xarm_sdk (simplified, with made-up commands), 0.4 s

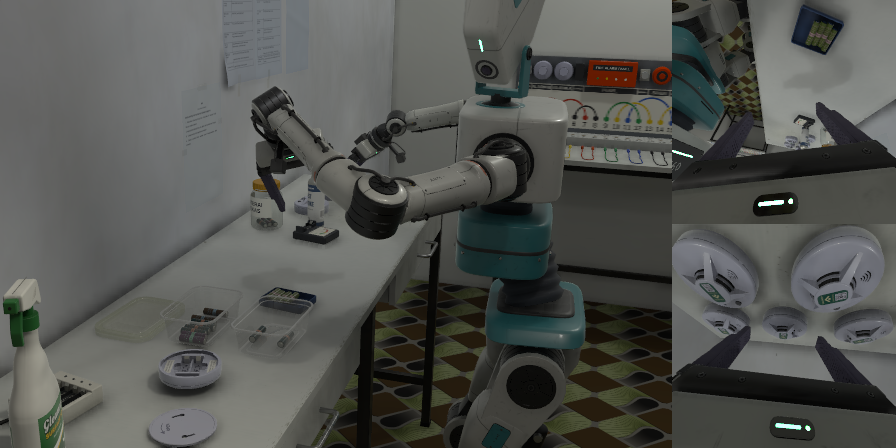R 562 -593 68, 70 -13 -71, 18 98 -1, 122. L 425 181 220, -11 -60 -79, 95 17 -26, 116. Base. Camera 0 1657 648, 23 -92 -30, -97 -25 2
right.set_servo_cartesian([562.5, -593.1, 67.8, -179.5, 45.1, 170.0])
right.set_gripper_position(810)
left.set_servo_cartesian([425.2, 181.4, 220.3, -161.9, 33.6, 110.2])
left.set_gripper_position(773)
base.move(0.0, 0.0, 0.0)

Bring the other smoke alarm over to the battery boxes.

right.set_servo_cartesian([592.0, -599.4, 36.9, -179.5, 45.0, 170.0])
left.set_servo_cartesian([425.6, 181.3, 220.0, -161.8, 33.6, 110.3])
base.move(0.0, 0.1, 0.0)
